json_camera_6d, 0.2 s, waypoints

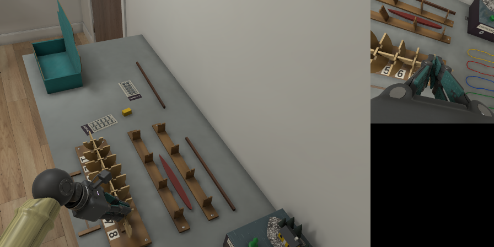R -176 237 934, 49 41 77, 44 64 -63, 3. Camera 948, 8 -72 -69
{"arm": {"position": [-0.176, 0.237, 0.934], "rotation": [0.753, -0.646, -0.128, 0.444, 0.641, -0.626], "gripper": 0.003}}

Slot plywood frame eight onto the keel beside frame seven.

{"arm": {"position": [-0.177, 0.247, 0.943], "rotation": [0.758, -0.641, -0.124, 0.444, 0.645, -0.623], "gripper": 0.019}}
